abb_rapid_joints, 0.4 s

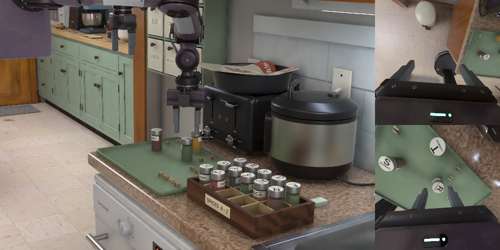R joints 88 33 -111 88 -68 -1 102, 504 -166 103, 0 0 -100, 68 -73 0, 48. L joints 124 41 -126 98 -74 23 142, 510 242 291, 0 0 -100, 0 -100 0, 110. Torso joints 931. Base. Camera -370 -1468 527, 54 80 -25, 83 -55 1
T_ROB_R: MoveAbsJ [88.1,33.2,-110.9,88.0,-67.6,-1.1,102.2], vmax, fine, tool0;
T_ROB_R: g_MoveTo 47.8;
T_ROB_L: MoveAbsJ [124.2,40.9,-126.5,97.8,-74.1,23.1,142.0], vmax, fine, tool0;
T_ROB_L: g_MoveTo 110.0;
Set_torso [930.9];
Set_base [0.0,0.0,0.0];

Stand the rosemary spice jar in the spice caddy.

T_ROB_R: MoveAbsJ [88.1,33.3,-111.0,87.8,-67.5,-1.1,101.9], vmax, fine, tool0;
Set_base [0.2,-0.1,0.0];
